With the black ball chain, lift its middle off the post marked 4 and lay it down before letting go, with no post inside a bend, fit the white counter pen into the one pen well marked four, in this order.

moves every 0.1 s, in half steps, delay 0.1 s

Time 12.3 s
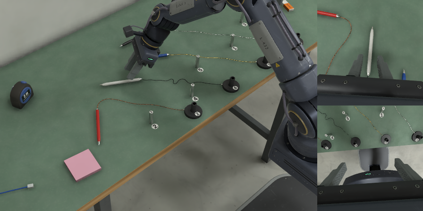C548 R581697512500600500575500566110e657623504 L481753504451587489477500597032e555651471

L503516500
L503532500500502500500e488520510
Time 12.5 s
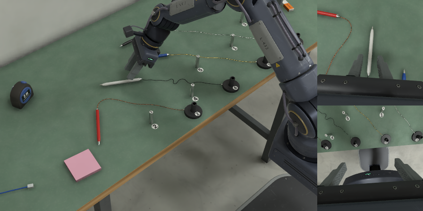C548 R581697512500600500575500566110e657623504 L481755504451587489477500597032e554652472

L503536500
L503530500
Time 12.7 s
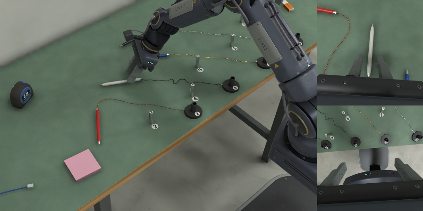C548 R580697512500600500575500566110e657623504 L481759504451587489478500597032e553654473

L504516499
hold
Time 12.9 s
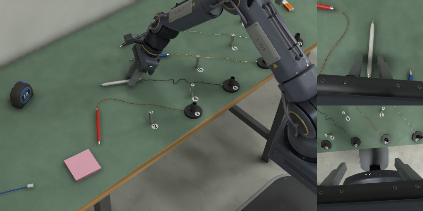C548 R580697512500600500575500566110e657623504 L481761504451587489478500598032e553655474

L502498499
L502498499500500500468
hold
